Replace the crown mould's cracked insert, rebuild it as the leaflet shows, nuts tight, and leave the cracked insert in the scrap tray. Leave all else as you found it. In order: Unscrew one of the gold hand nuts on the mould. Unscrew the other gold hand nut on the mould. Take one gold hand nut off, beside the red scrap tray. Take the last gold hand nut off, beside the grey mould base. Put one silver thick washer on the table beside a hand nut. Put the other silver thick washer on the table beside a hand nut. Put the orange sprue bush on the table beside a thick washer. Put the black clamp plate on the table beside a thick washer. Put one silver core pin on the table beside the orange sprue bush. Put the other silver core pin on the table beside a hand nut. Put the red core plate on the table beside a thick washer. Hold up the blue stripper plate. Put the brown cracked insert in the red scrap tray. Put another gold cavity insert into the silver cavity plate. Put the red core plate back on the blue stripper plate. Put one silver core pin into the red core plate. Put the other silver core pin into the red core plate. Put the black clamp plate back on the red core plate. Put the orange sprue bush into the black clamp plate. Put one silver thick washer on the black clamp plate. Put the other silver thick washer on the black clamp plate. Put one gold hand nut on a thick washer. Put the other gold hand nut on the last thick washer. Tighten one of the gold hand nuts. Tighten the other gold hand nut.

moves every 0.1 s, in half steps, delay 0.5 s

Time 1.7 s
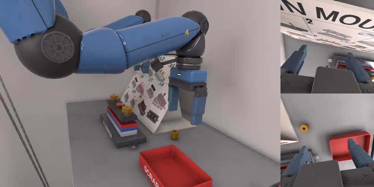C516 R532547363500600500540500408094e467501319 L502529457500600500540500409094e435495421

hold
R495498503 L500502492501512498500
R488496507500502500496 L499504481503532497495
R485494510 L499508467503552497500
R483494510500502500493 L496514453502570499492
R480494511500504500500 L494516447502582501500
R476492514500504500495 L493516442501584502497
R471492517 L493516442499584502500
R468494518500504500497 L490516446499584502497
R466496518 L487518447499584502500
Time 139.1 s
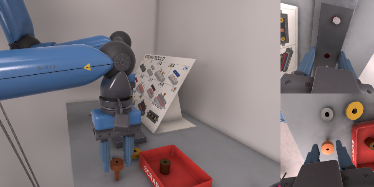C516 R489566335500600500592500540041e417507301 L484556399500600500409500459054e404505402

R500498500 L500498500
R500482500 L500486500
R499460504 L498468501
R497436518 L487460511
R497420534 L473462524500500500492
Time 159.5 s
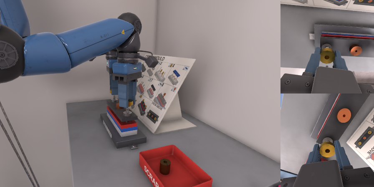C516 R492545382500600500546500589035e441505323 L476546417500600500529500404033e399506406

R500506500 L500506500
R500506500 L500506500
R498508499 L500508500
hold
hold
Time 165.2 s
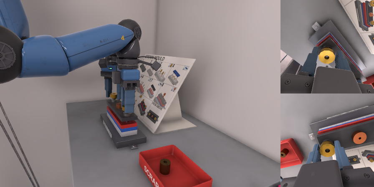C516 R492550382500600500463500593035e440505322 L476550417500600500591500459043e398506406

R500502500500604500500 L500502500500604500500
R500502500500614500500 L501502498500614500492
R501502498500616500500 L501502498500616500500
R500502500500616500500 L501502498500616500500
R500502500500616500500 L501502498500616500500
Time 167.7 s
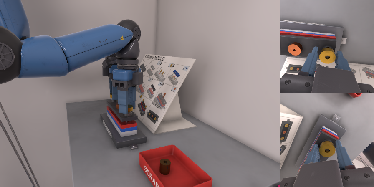C516 R492550381501600500458500409044e440505322 L476550417500600500468500595043e399506406

R500500500500478500500 L500500500500476500500
R500500500500452500500 L498500499500450500500
R500500500500426500500 L498500499500426500500
R498500499500406500500 L500500500500406500500
R498500499500398500500 L500500500502398501500
R500498500500394500500 L500498500502396501500
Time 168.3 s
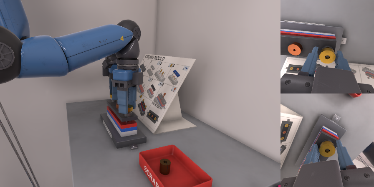C516 R492550382501600500464500407042e440505322 L476550417500600500460500592043e398506406

R501498498500394500500 L500498500500396500500
R500500500500396500500 L500500500501396498500
R500500500500396500500 L500500500500396500500
R500500500500396500500 L500500500500396500500
R500500500498396499500 L500500500500396500500
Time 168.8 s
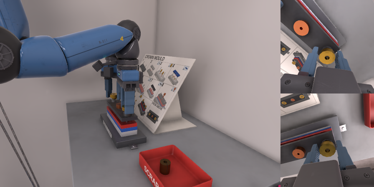C516 R491550382500600500540500408042e440505322 L476550417499600500408499538043e398506406

R500500500498396499500 L498500499500396500500
R500498500500396500500 L500498500500394500500
R500498500500396500500 L500498500500396500500
R498500499500396500500 L500500500500396500500
R498500499500396500500 L500500500500396500500
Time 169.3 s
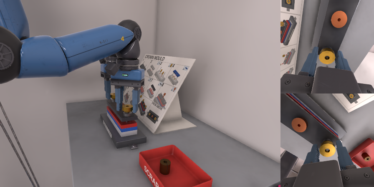C516 R492550381500600500600500495042e440505322 L476550417500600500425500434043e398506406

R500500500500396500500 L500500500500396500500
R500500500500396500500 L498500499500396500500
R500500500500396500500 L498500499500396500500
R500500500502398501483 L500498500500398500483
R500498500502418501500 L500498500500418500500
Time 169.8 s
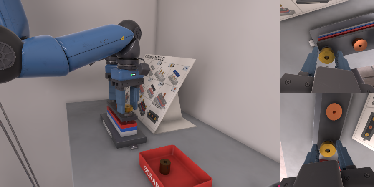C516 R491550381500600500557500582042e440505322 L476550417500600500516500401043e398506406

R500498500500442500500 L500500500500442500500
R500500500500470500500 L500500500500470500500
R500500500501496498500 L500500500500496500500
R500500500501524498500 L500500500500524500500
R500500500500552500500 L500500500500552500492
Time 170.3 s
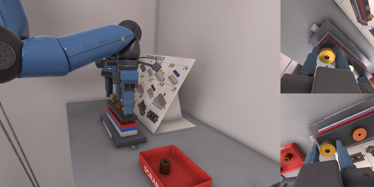C516 R492550382500600500474500596041e440505322 L476550417500600500586500449043e398506406

R500500500500582500500 L500500500500582500500
R500500500500604500500 L500500500500604500500
R500500500499614502500 L500500500500614500500
R500500500499616502500 L501500498500616500500
R500500500500616500500 L501500498500616500500
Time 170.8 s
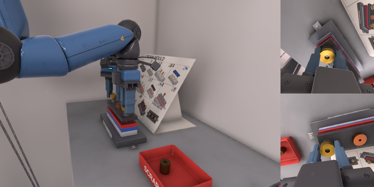C516 R492550382500600500468500595034e440505322 L476550417500600500589500455033e398506406

R500500500500616500500 L501500498500616500500
R500500500500616500500 L501500498500616500500
R500500500500616500500 L501500498499616502500
R500500500500616500500 L501500498499616502500
R500500500500614500500 L501500498498616499500
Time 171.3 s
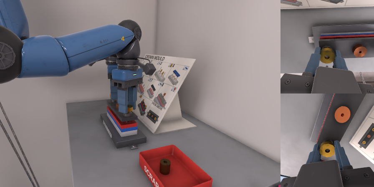C516 R492550382500600500564500577034e440505322 L476550417500600500508500400033e398506406

R500500500500614500500 L501500498498616499500
R500500500500616500500 L501500498500616500500
R500500500500616500500 L501500498499616502500
R498500499500616500500 L501500498499616502500
R500500500500616500500 L501500498500616500500
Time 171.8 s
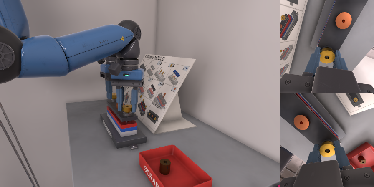C516 R492550382500600500594500465034e440505322 L476550417500600500408500460033e398506406

R498500499500612500500 L501500498499612502500
R498500499500592500500 L501500498499590502500
R500500500500566500510 L501500498500564500510
R500500500500534500509 L501500498500536500500
R500500500500512500500
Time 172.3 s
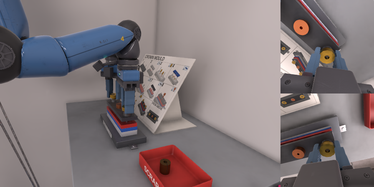C516 R492550382500600500509500400034e440505322 L476550417500600501424500565033e398506406

hold
hold
hold
hold
hold
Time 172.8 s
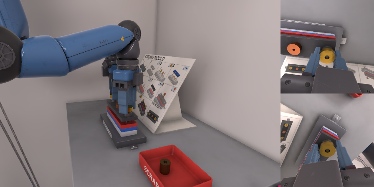C516 R492550382500600500458500409044e440505322 L476550417500600500467500594041e398506406

hold
R498500499500476500500 L498500499500478500500
R498500499500450500500 L500500500500452500500
R501500498500426500500 L500500500500426500500
R501498498500406500500 L500500500500406500500
R500498500500398500500 L498500499500398500500
R499500502500396500500 L500498500500398500500
R500500500500396500500 L500498500500396500500
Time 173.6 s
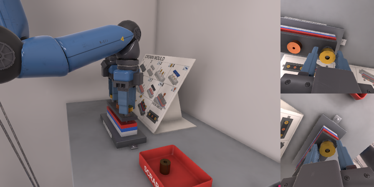C516 R491550382500600500475500403043e440505322 L476550417500600500450500587043e398506406

R500500500500396500500 L500500500500396500500
R500500500500396500500 L500500500500396500500
R500500500500396500500 L500500500500396500500
R500498500500396500500 L500500500500396500500
R498498499500396500500 L500500500500396500500
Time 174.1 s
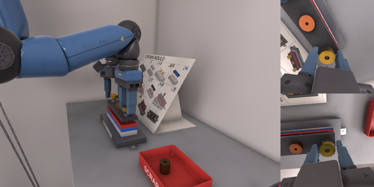C516 R492550382500600500558500418043e440505322 L476550417500600500402500519043e398506406

R498500499500396500500 L498498499500396500500
R500500500500396500500 L498498499500396500500
R500500500500396500500 L500500500500396500500
R500500500501396498500 L500500500500396500500
R500500500501396498500 L500500500500396500500
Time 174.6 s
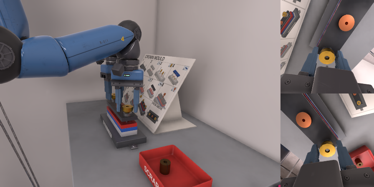C516 R492550382500600500600500505043e440505322 L476550417500600500432500427043e398506406

R500498500500394500500 L500500500500396500500
R500498500500394500500 L500498500500396500500
R500500500500400500483 L500498500500400500483
R500500500500420500500 L500500500500418500500
R500500500500442500500 L500500500500442500500
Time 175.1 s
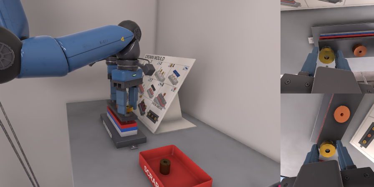C516 R492550382500600500549500587043e440505322 L476550417500600500526500403043e398506406

R498500499500470500500 L500500500500470500500
R498500499500496500500 L500500500500496500500
R498500499500524500500 L500500500501526498500
R498500499500552500500 L500500500501552498500
R498500499500582500490 L500500500500582500492
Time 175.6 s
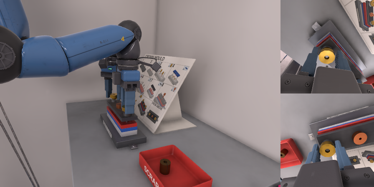C516 R492550382500600500459500591034e440505322 L476550417500600500593500463038e398506406

R498500499500604500500 L501500498500604500500
R498500499500614500500 L501500498500614500500
R498500499500616500500 L501500498500616500500
R500500500500616500500 L501500498500616500500
R501500498499616502500 L501500498499616502500
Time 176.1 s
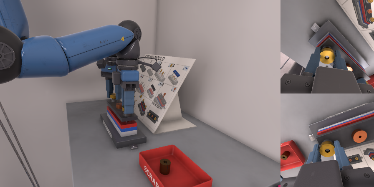C516 R492550382500600500482500598034e440505322 L476550417500600500581500441033e398506406

R501500498502616501500 L500500500499616502500
R501500498500616500500 L500500500500616500500
R501500498499616502500 L500500500500616500500
R499500498500616500500 L500500500500616500500
R499500498499616502500 L501500498500614500500
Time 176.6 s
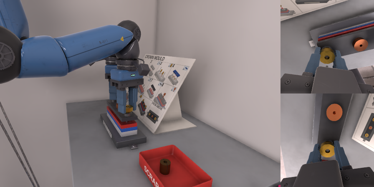C516 R492550382500600500586500552033e440505322 L476550417500600500473500404033e398506406

R499500498499616502500 L501500498500614500500
R499500498502616501500 L501500498500616500500
R499500498502616501500 L501500498500616500500
R499500498501616502500 L501500498500616500500
R498500499501612502500 L501500498500612500500
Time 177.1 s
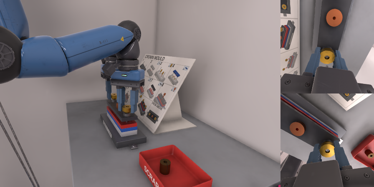C516 R492550382500600500584500445033e440505322 L476551417500600500402500482033e398506406

R498500499502590501500 L501500498500592500500
R498500499502564501510 L501500498500566500510
R498500499502536501500 L501500498500536500500
hold
hold
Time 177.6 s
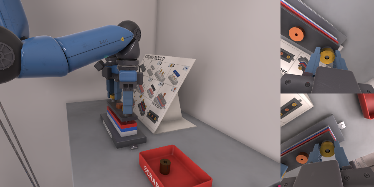C516 R492551382500600500488500401033e440505322 L476551417500600500440500580033e398506406

hold
hold
hold
hold
hold
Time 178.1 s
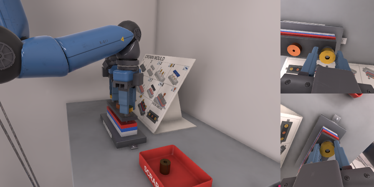C516 R492551382500600500458500409033e440505322 L476551417500600500468500595043e398506406

hold
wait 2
R499498502
hold
R500500500
hold
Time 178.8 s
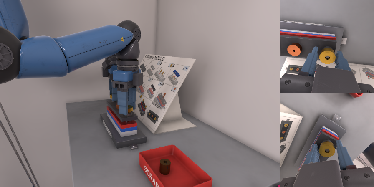C516 R492551381500600501459501409043e440505322 L476551417500600500467500595043e398506406

hold
R500500500500478500500 L500498500500478500500
R500500500500452500500 L500498500500452500500
R500498500500426500500 L500500500500426500500
R500498500500406500500 L500500500500406500500
R500500500500398500500 L498500499500398500500
R500500500500398500500 L498500499502396501500
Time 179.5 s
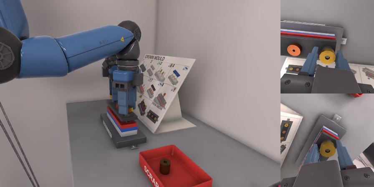C516 R492551382500600501461501408043e440505322 L476551417500600500465500594043e398506406

R500500500500396500500 L500500500502396501500
R498500499501396498500 L500498500500396500500
R498498499501396498500 L500498500500396500500
R500498500498396499500 L500500500500396500500
R500500500498396499500 L500500500500396500500
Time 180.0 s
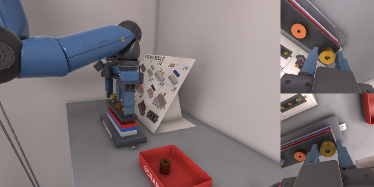C516 R492551382500600501531501405043e440505322 L476551417500600500412500548043e398506406

R500500500500396500500 L500500500500396500500
R500500500500396500500 L500500500500396500500
R500500500500396500500 L500500500500396500500
R498500499500396500500 L500498500500396500500
R500498500500396500500 L500498500500396500500
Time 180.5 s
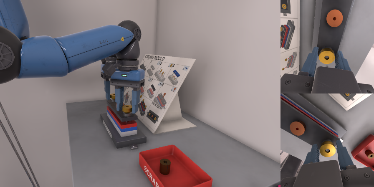C516 R492550382500600500599500485043e440505322 L476551417500600500418500442043e398506406

R500498500500396500500 L500500500500396500500
R500500500500396500500 L498500499500396500500
R500500500500396500500 L498500499500396500500
R500500500502400501483 L500500500500400500483
R500500500502420501500 L500500500500418500500
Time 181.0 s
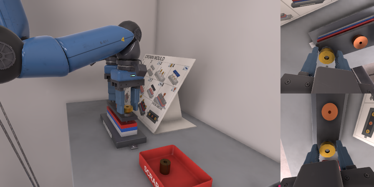C516 R492551382500600500565500576043e440505322 L476551417500600500505500400043e398506406

R498500499501442498500 L500498500502442501500
R498498499501470498500 L500498500502470501500
R500498500500496500500 L500498500501496498500
R500498500500524500500 L500498500500524500500
R500500500500552500492 L500498500500552500492
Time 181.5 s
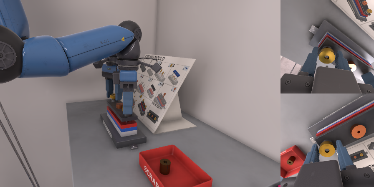C516 R492551382499600500474500597043e440505322 L476551417500600500586500448043e398506406

R500500500500582500500 L500498500500582500500
R500500500500604500500 L500500500500604500500
R500500500500614500500 L501500498500614500500
R499500502502616501500 L501500498500616500500
R499500502502616501500 L501500498500616500500
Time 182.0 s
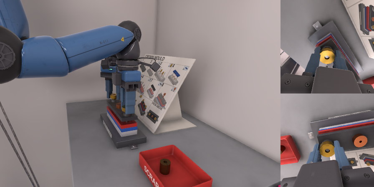C516 R492551382500600500469500595033e440505322 L476551417500600500589500454033e398506406

R499500502502616501500 L501500498499616502500
R499500502502616501500 L501500498499616502500
R499500502502614501500 L501500498499616502500
R499500502502614501500 L501500498499616502500
R499500502502616501500 L501498498499616502500
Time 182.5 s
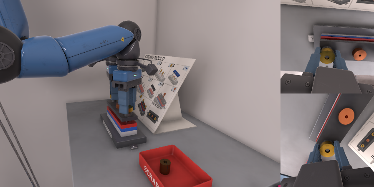C516 R492551382500600500556500583033e440505322 L476551417500600501517501402033e398506406

R499500502502616501500 L501498498499616502500
R499500502502616501500 L501498498499616502500
R499500502500616500500 L501498498499616502500
R499500502500616500500 L501498498499616502500
R500500500500616500500 L501498498499616502500
